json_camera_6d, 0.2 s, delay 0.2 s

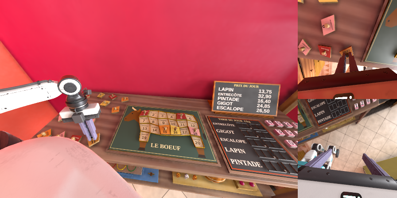R 465 215 46, 0 79 62, 81 36 -46, 128. L -266 179 472, 3 88 47, 98 -13 17, 11. Base. Head 36 38. Camera 467, 0 -79 -62
{"right": {"position": [0.465, 0.215, 0.046], "rotation": [0.588, -0.498, 0.637, 0.809, 0.362, -0.464], "gripper": 0.128}, "left": {"position": [-0.266, 0.179, 0.472], "rotation": [-0.208, -0.452, 0.867, 0.978, -0.126, 0.169], "gripper": 0.011}, "base": [0.000, 0.000, 0.000], "head": [0.628, 0.663]}

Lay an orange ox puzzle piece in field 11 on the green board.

{"right": {"position": [0.465, 0.215, 0.046], "rotation": [0.588, -0.498, 0.637, 0.809, 0.362, -0.464], "gripper": 0.128}, "left": {"position": [-0.231, 0.138, 0.450], "rotation": [-0.171, -0.460, 0.871, 0.985, -0.104, 0.139], "gripper": 0.000}, "base": [0.000, 0.000, 0.000], "head": [0.626, 0.663]}
